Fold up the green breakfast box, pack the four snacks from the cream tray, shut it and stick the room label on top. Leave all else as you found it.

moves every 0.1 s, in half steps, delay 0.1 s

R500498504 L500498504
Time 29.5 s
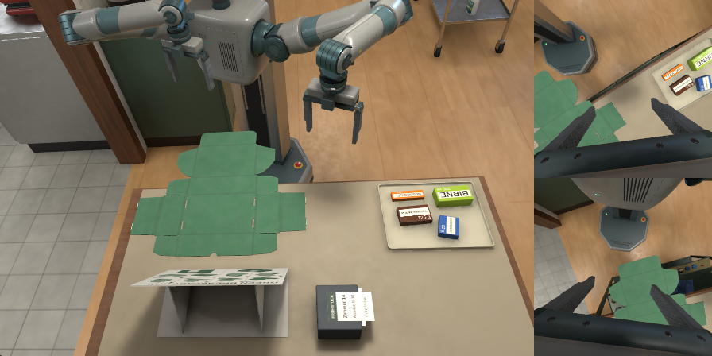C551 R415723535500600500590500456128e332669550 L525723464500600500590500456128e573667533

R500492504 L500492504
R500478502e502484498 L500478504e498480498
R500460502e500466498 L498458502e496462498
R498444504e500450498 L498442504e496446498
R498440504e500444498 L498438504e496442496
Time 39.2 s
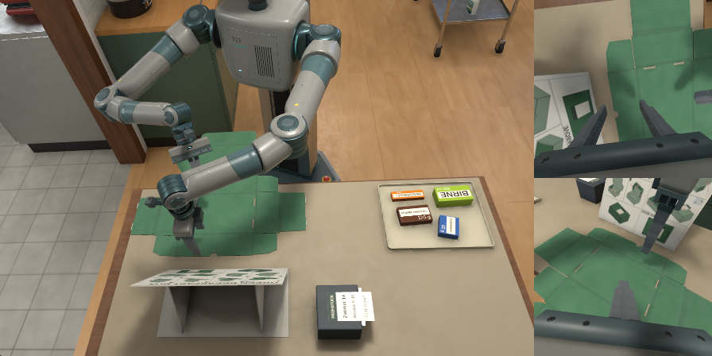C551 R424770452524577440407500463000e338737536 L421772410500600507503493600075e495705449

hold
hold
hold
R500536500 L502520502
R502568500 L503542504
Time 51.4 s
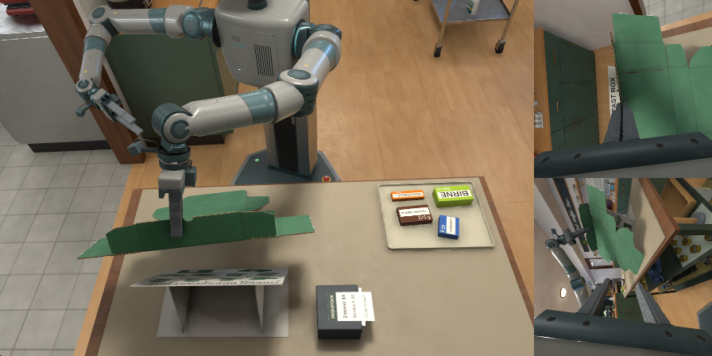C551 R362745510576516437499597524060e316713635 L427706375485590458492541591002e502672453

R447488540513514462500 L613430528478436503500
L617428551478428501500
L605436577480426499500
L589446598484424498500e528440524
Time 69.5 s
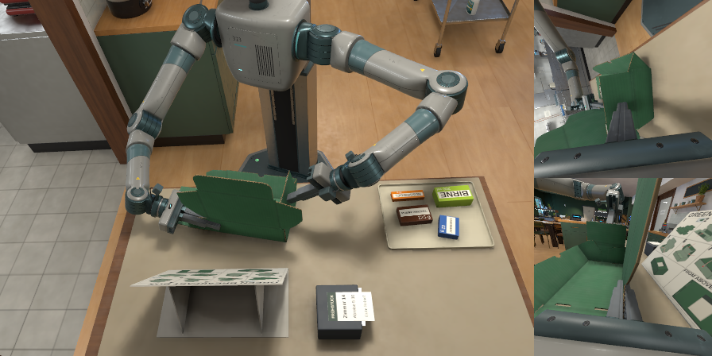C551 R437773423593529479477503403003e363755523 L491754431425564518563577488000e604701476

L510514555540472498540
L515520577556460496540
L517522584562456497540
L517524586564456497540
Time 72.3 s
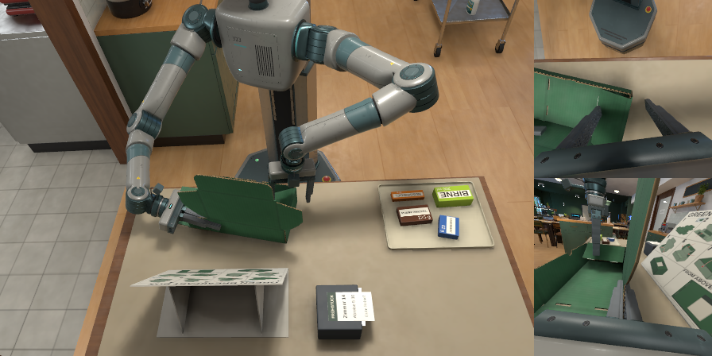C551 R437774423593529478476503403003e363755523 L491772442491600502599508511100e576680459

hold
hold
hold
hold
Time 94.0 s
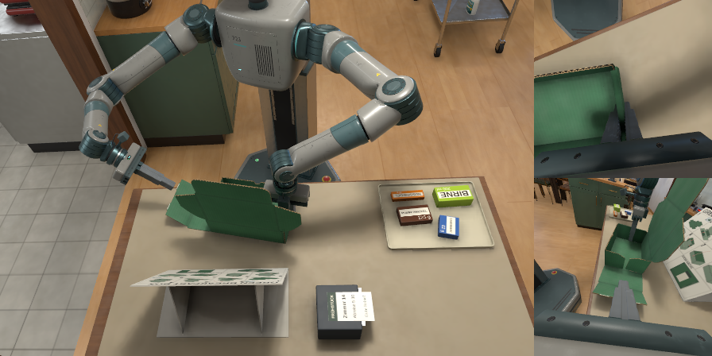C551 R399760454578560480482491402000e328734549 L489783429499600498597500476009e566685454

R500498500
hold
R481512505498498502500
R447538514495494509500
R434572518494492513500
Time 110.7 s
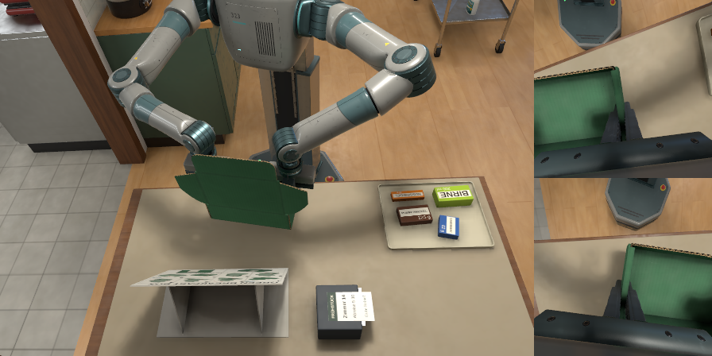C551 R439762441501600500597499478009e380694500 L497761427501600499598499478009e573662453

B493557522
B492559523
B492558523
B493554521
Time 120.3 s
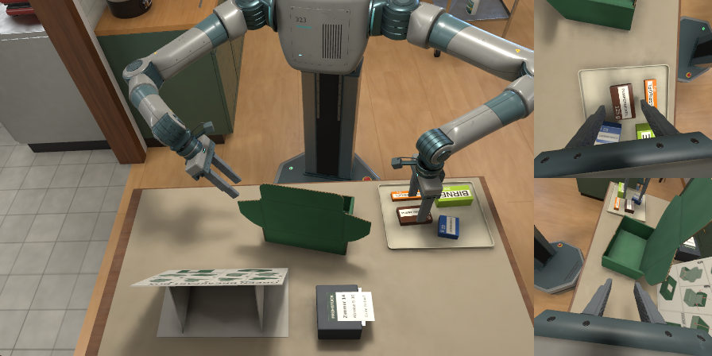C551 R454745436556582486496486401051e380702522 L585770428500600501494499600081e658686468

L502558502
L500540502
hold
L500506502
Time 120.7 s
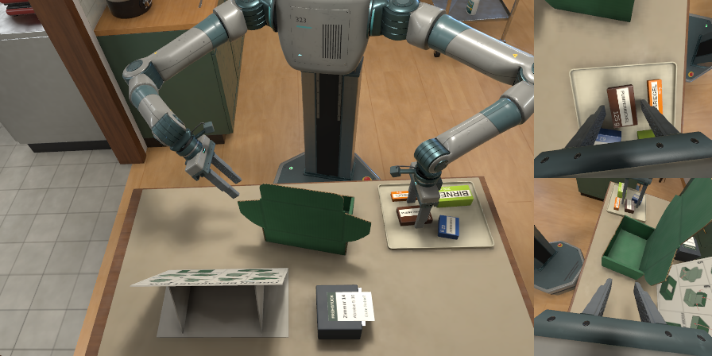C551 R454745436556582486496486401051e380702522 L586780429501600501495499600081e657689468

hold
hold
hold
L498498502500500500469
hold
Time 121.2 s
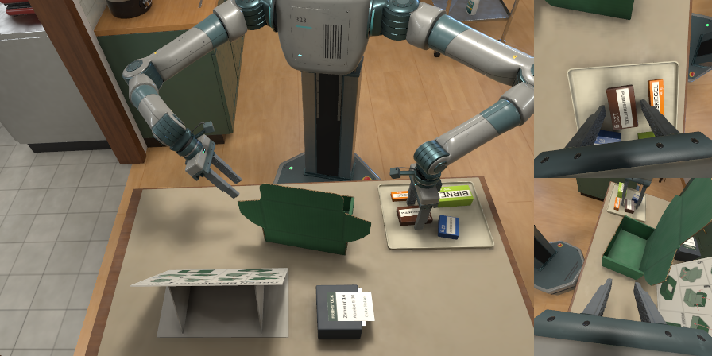C551 R454745436556582486496486401051e380702522 L586781429501600501495499600081e657689468

hold
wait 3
L500498502498500500490
hold
L500472502
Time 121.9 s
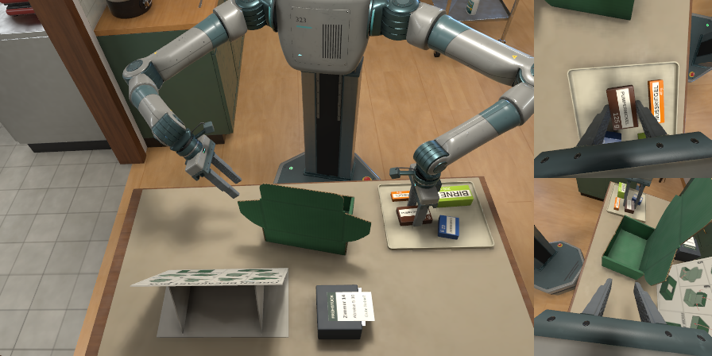C551 R454745436556582486496486401051e380702522 L586781429501600501495499600057e657689467

L500428502
L494394496500512500500
L486386492502534500500
Re502502498 L478406484502554500500e480462480
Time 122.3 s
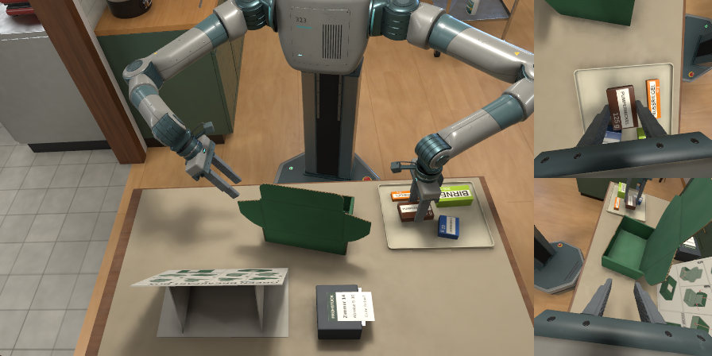C551 R454745436556582486496486401051e380702522 L585773428500600500497500600057e658686468

L470438480502568500500e472470474
L468462476500574500500
L466478476500578500500
L468482476500578500500
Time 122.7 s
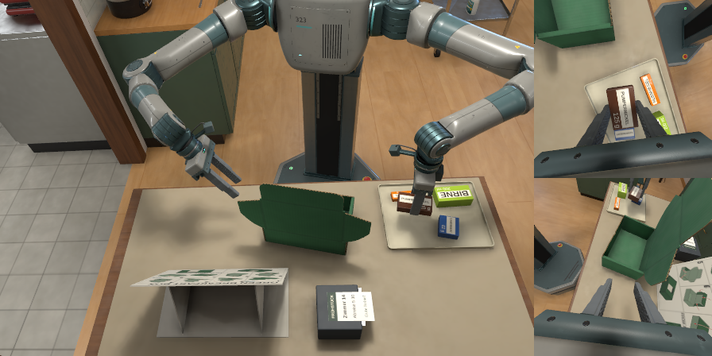C551 R454745436556582486496486401051e380702522 L581761425500600501530499596057e655681465

L466484476500580500500
L466484476498578500500
L466484476498578500500
L466484476500578500500e462490472
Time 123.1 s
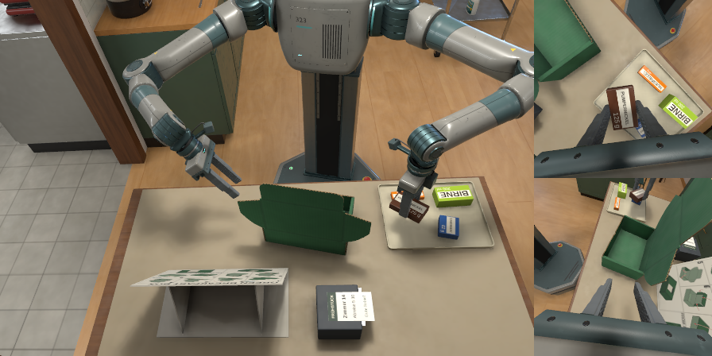C551 R454745436556582486496486401051e380702522 L577759421501600501564499577057e650680461

L468484476500580500500e460488472
L466484476500580500500
L464486478500580502500
L454484478500578502500
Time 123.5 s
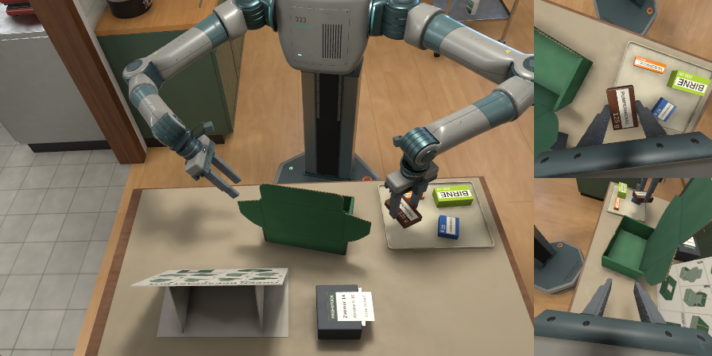C551 R454745436556582486496486401051e380702522 L571757417501600501591499542057e644679457

L442484482500578500500
L420486490500572500500
L394488503500562500500
L372490515498544500500e396494451
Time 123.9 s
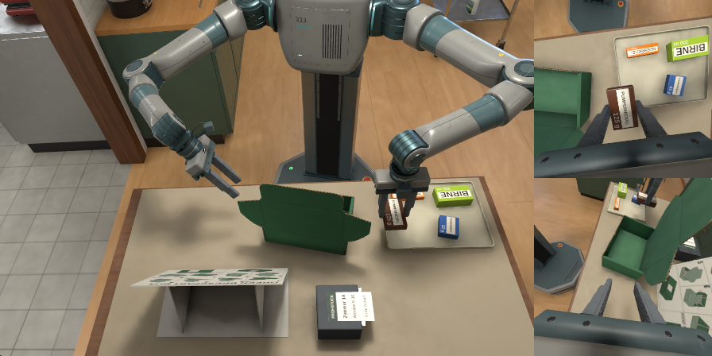C551 R454745436556582486496486401051e380702522 L562755413501600501600500495057e637678452

L360492527498526500500e388492453
L356496535e378496455
R500498504 L356496539e378500461
L356496539e376500467
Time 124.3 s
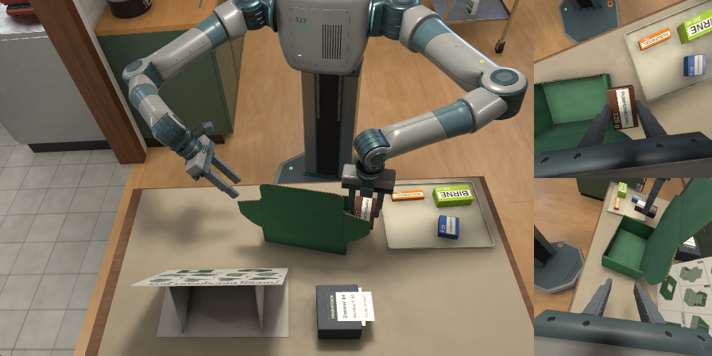C551 R454745436556582486496486401051e380702522 L541754416501600500597499475057e620677445

L356498539500500502500e372500473
Re502498496 L356498539
L356498537
L362506537
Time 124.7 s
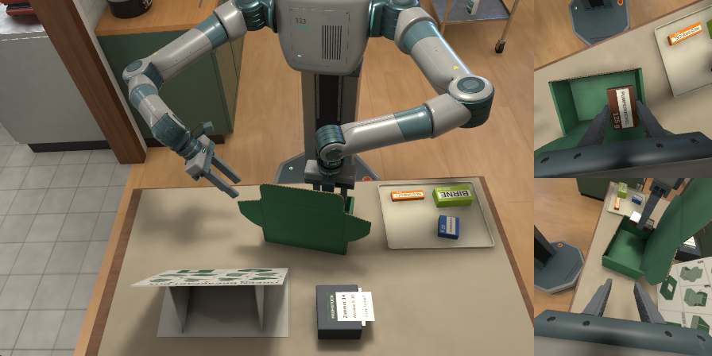C551 R454745437556582486496486401051e380702522 L517754422501600501597499475057e600677440

L374524535
L404552528
L442580516
L476602508
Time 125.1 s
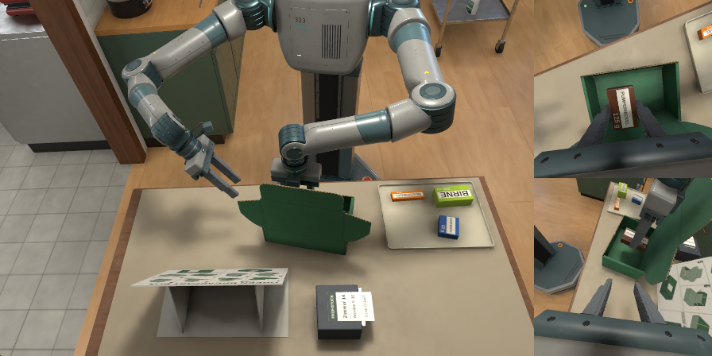C551 R453745437556582486496486401051e379701522 L496757427501600501597499475057e580679439

L496612504
L502604504
L502582502
L502554502
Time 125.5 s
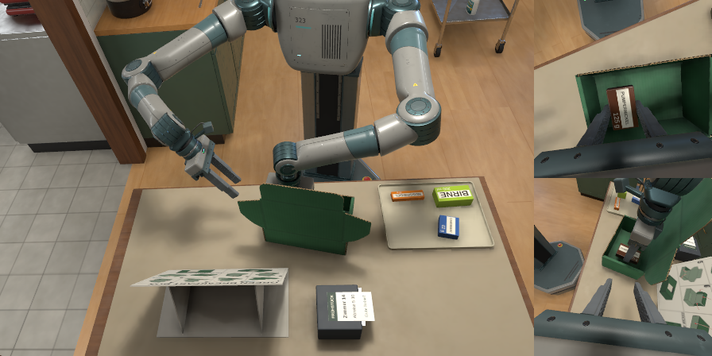C551 R454745437556582486496486401051e379701522 L493774428501600501597499475057e575689439

hold
L504510502
hold
hold
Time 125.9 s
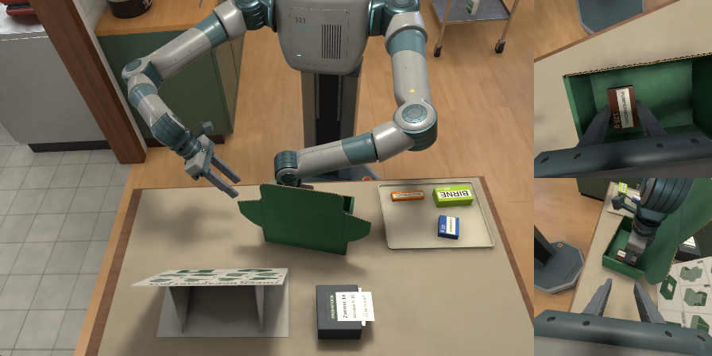C551 R453745437556582486496486401051e379701522 L493781428501600500597499475057e575694439

hold
L504502502502500500520
hold
hold
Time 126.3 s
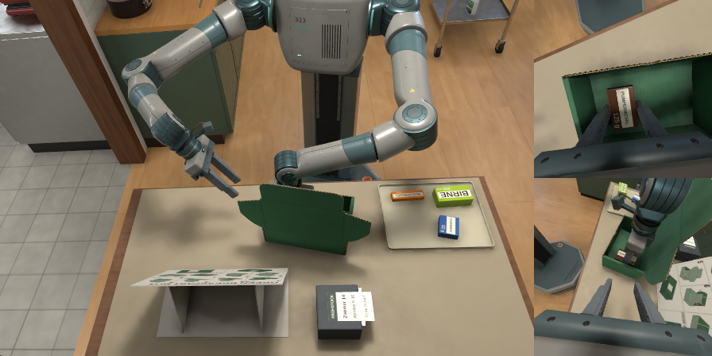C551 R453745437556582486496486401051e379701522 L493782428501600500597499475074e575694439

hold
L502472502
L502430502
L502390500
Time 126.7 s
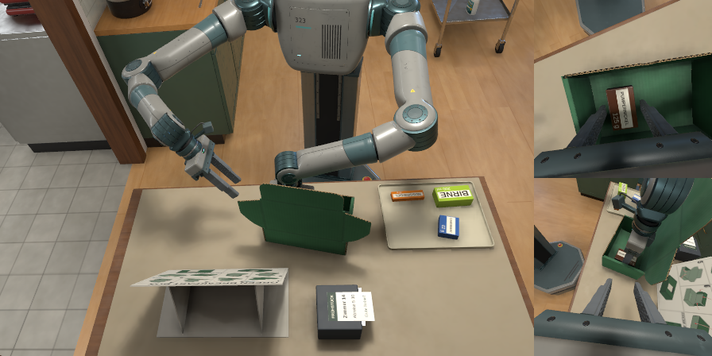C551 R453745437556582486496486401051e379701522 L493781428501600501597500475077e575694439

L504366500
L526378494
L564408488
L600446477
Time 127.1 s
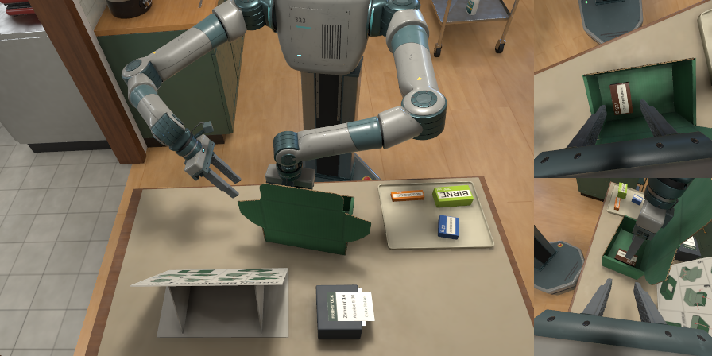C551 R453745437556582486496486401051e379701522 L495761427500600500597500475077e577683439

L626474471
L638490469e620490509
L640496469
L640496469
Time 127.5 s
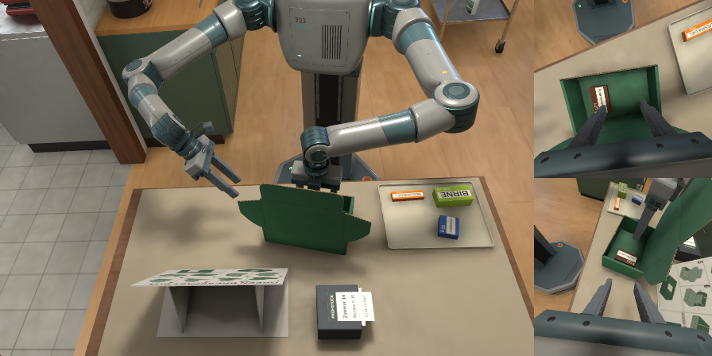C551 R454745437556582486496486401051e379701522 L514756422500600500597500475077e594679439

L640496469
L640498469
L640498467
L640498469500494498500e604502537
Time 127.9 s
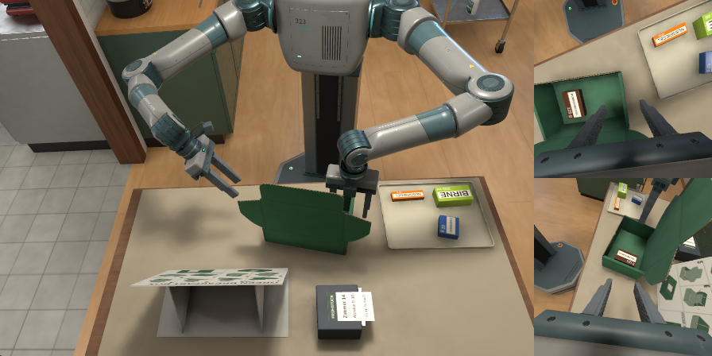C551 R454745437556582486496486401051e379702522 L536756417500600500597500475077e615679443

L640498471500486498500e600498541
L638498479500470498500e594496544
L634500487500454500500
L622498493500440500500
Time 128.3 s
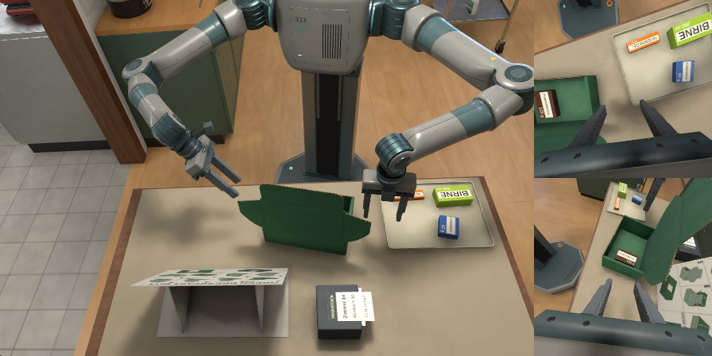C551 R454745437556582486496486401051e379701522 L559756412500600501599500484077e632679450

L608498499500430500500
L594498504500426498500
L584496508500424498500
L576498510500424498500
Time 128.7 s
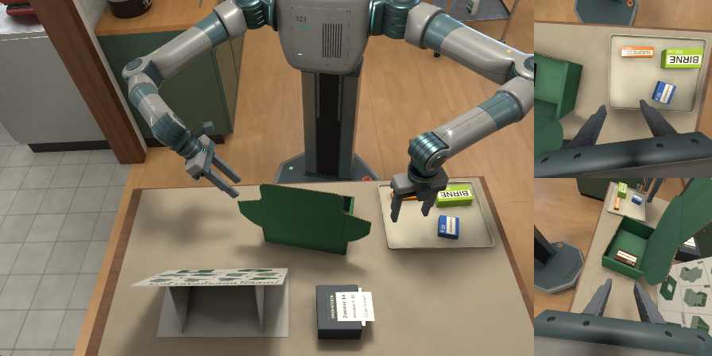C551 R454745437556582486496486401051e380701522 L576756412500600501597500522077e646679458

L574496512500424498500
L572498512500426498500
L574500512500426498500e540498536
L574510512500424500500e540498538
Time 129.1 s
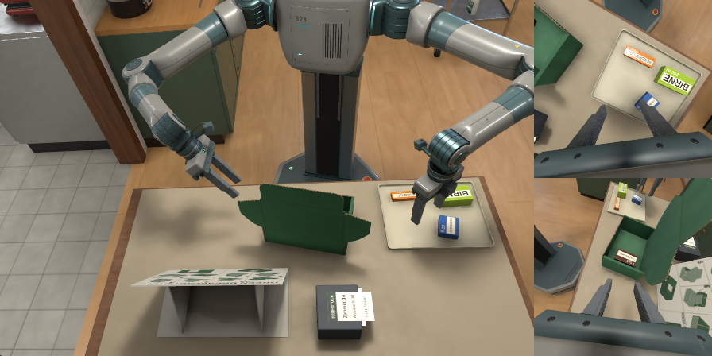C551 R454745437556582486496486401051e380701522 L587756413500600501583499556077e654680465

L578522512500424500500e542506540
L578546512500428500500
L580574512500432498500
L568578512500446498500
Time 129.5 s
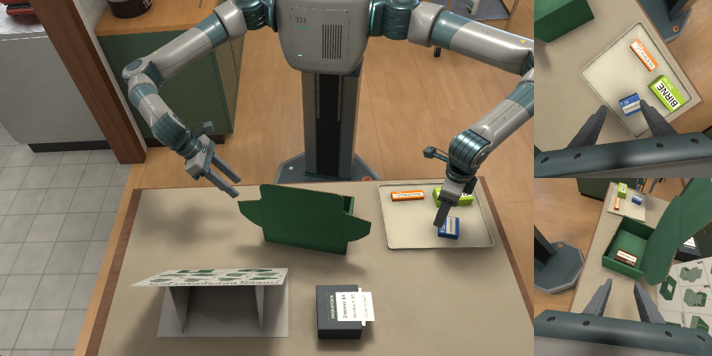C551 R454745437556582486496486401051e380701522 L601761415500600501548499588077e661681472

L544554508
L520524504498486500500
hold
hold
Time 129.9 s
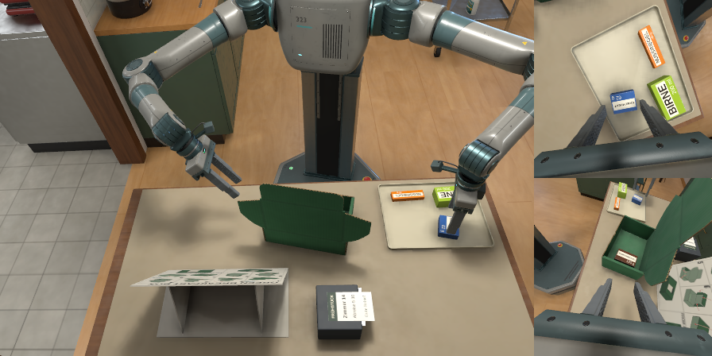C551 R454745436556582486496486401051e380701522 L608770416500600501531499595077e665684476

hold
L502520504500494500510
L504544504500490500500
L504560504500488500500
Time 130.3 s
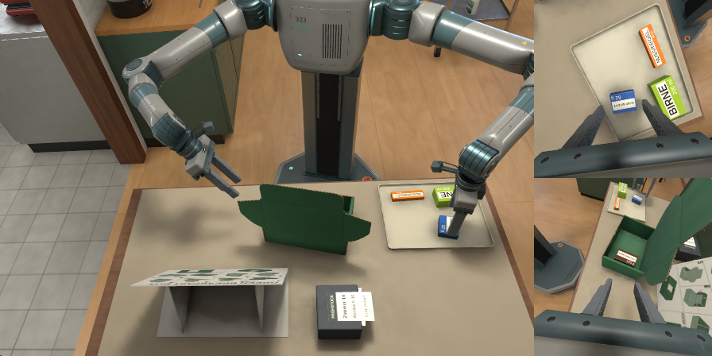C551 R454745437556582486496486401051e380701522 L608771416500600501529499596087e665685476

L502558504
L500540504
hold
hold
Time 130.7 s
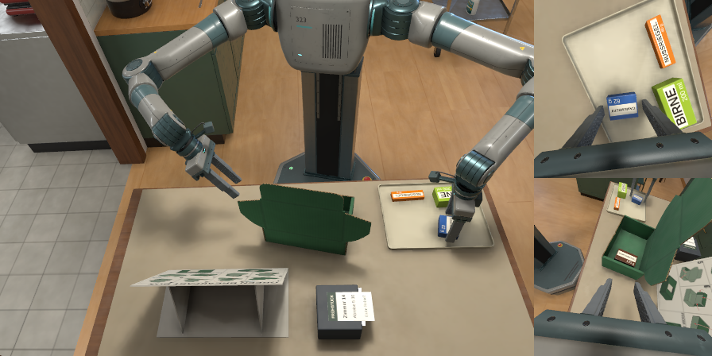C551 R454745436556582486496486401051e380701522 L609780416500600501525499597087e665688475

hold
hold
L500498502500500500469
hold
hold
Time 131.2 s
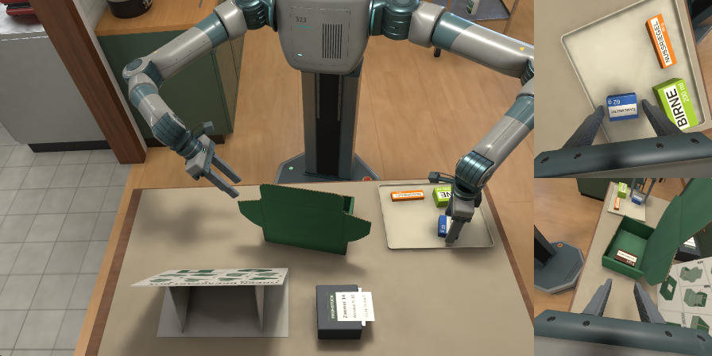C551 R454745437556582486496486401051e380701522 L608781416500600501525499597075e665688475

hold
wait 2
L498472502500500500490
L498428502500502500500
L486394500500514500500e500464498
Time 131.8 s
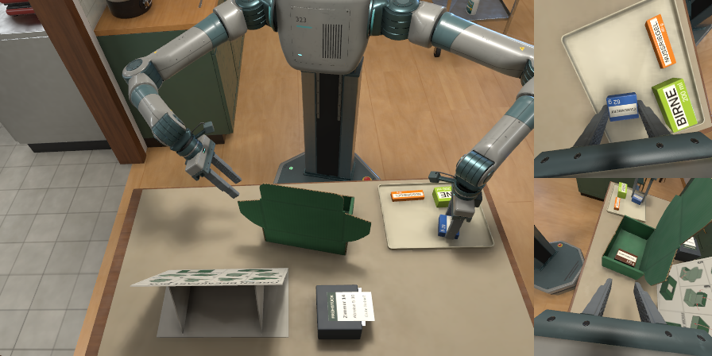C551 R454745436556582486496486401051e380701522 L609779416500600501525499597064e665688475

Re502498496 L466384498500534500500e488460484
L444404496500554500500
L428436492500570500500
L422462492500576500500
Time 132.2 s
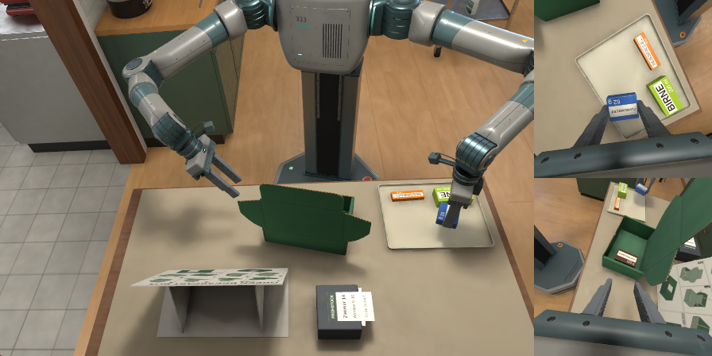C551 R454745437556582486496486401051e379701522 L603762416500600500543500590064e664682475

L418476492500580500500
L418480492500580500500
L418480492500580500500e444488450
L418482492500580500500
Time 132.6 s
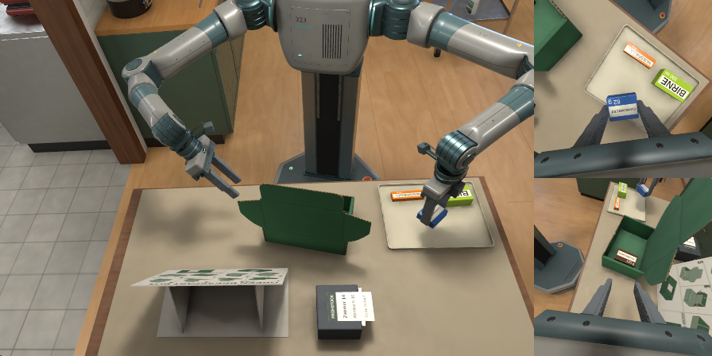C551 R454745436556582486496486401051e379701522 L592759414500600501574499567064e657681467

L418482492500580500500
L414484494500580502500
L410482494500580502500
L398484501500578502500
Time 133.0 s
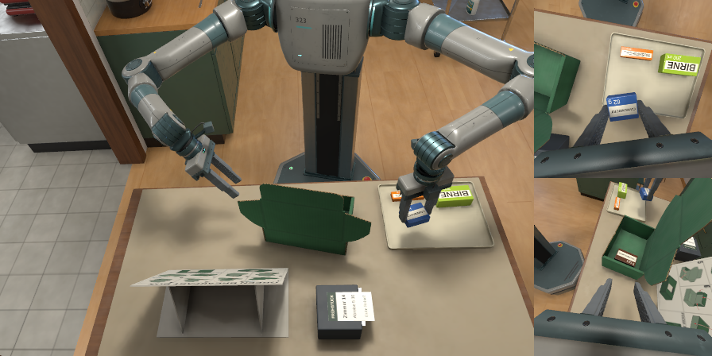C551 R454745436556582486496486401051e379701522 L577756412500600501598499522064e648679460

L382484505500574500500e408490444
L366486513500562500500e396488443
L356490521500544500500
L352492531498526500500
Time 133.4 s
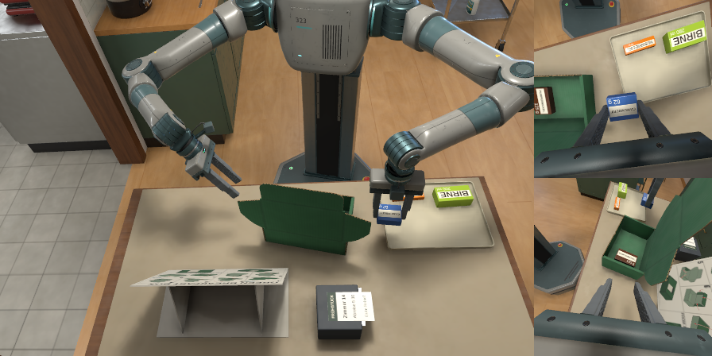C551 R454745436556582486496486401051e379701522 L558754412500600501599500483064e635678452

L352496537
L354498539
L354498539
L354498539500500502500e366500469
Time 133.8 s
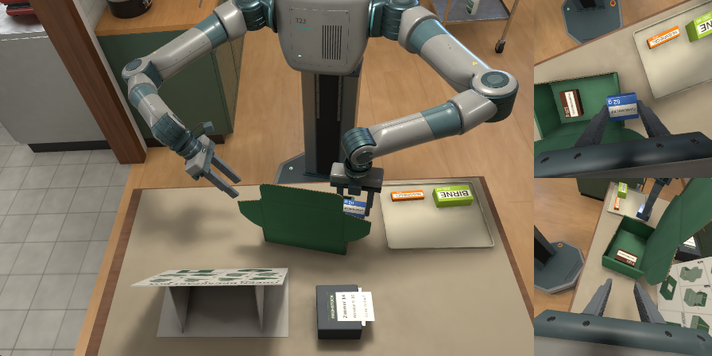C551 R454745437556582486496486401051e379701522 L534754418501600500597499475064e617677444

L354498539
L354498539
L354500541
L372518537
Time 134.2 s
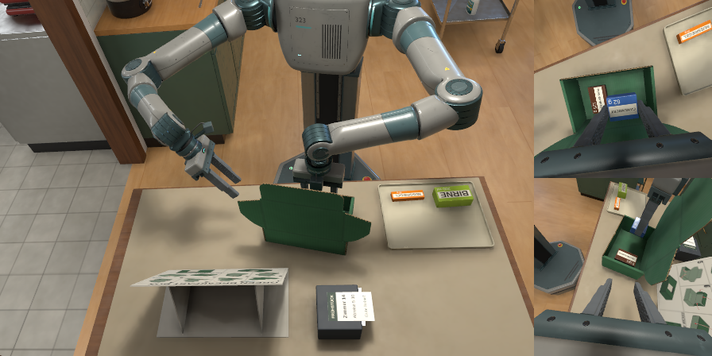C551 R454745437556582486496486401051e379701522 L510754423501600501597499475064e596677439

L400548529
L438580518
L470602510
L490602506
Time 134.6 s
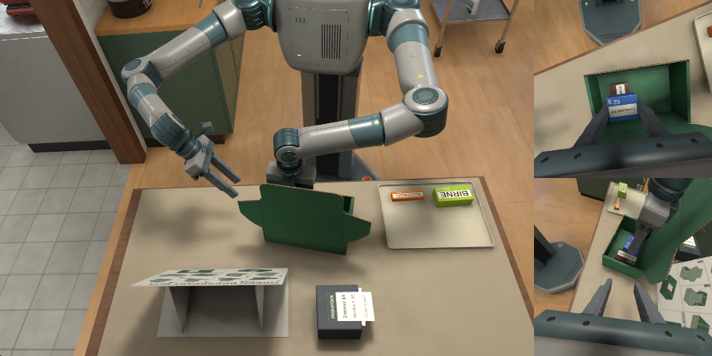C551 R453745437556582486496486401051e379701522 L494762428501600501597499475064e578681439

L500584504
L502556502
L502530502
hold
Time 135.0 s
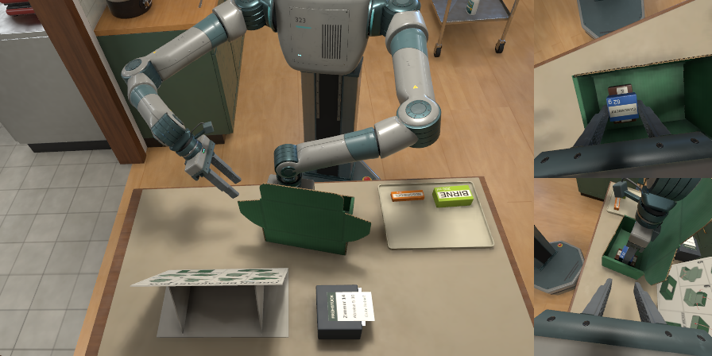C551 R454745437556582486496486401051e379701522 L493775428500600500597500475064e576690439

hold
hold
L502498500
hold
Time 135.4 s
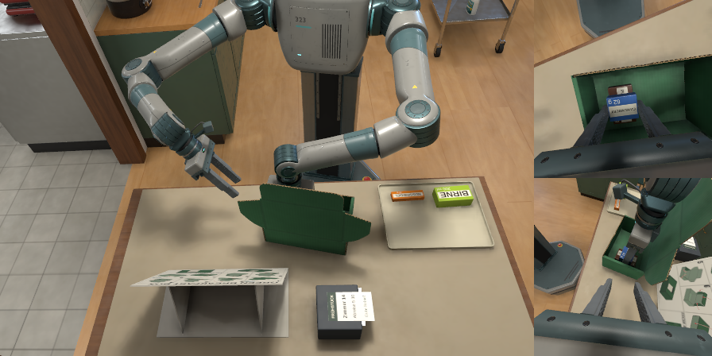C551 R454745437556582486496486401051e379701522 L493775428501600500597499475064e576691439

hold
hold
L502498502
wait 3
L502498502500500500519
hold
hold
